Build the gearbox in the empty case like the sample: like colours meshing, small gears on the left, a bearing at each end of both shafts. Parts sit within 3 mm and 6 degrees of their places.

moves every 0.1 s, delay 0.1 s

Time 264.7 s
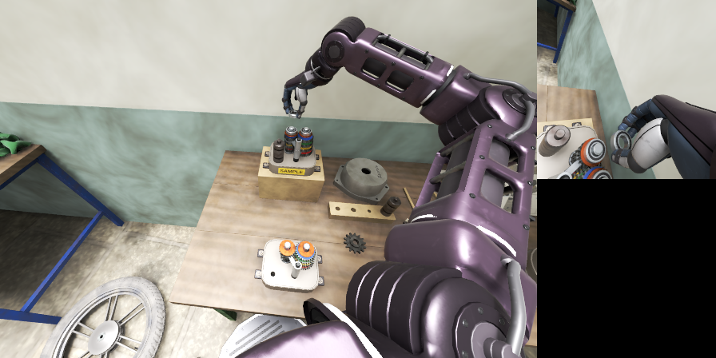C547 R513567371500600500441500580023t510521604i519556606m503557606r491536547l482535543e579538316 E471549

R460498478500504501500t504535484m502481490r500501500
R479499488
hold
hold
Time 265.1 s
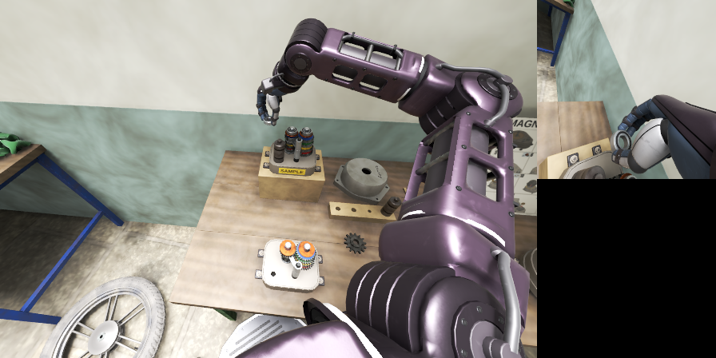C547 R500567364500600501444500583024t509521604i520556606m507558606r491536547l482535543e575536319 E472549

Rt508535485
B499500500
Rt511535484 B494502500
B483505500
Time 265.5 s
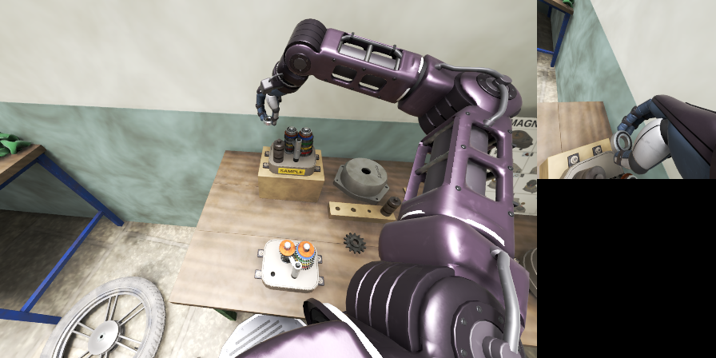C547 R500567364500600500444500583024t508521604i520555606m507558605r491536547l482535543e575536318 E471549

B470508500
B459511500
B451514500
B444516500
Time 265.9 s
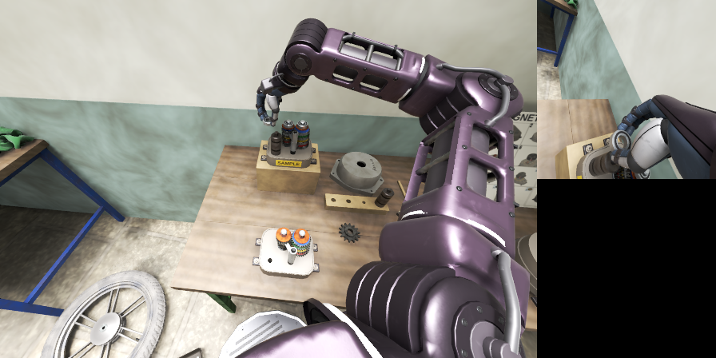C547 R500567363500600500444500583024t512520604i520555606m507557605r491536547l482535543e576536315 E472549

B441517500
B439518500
B440518500
B443516501
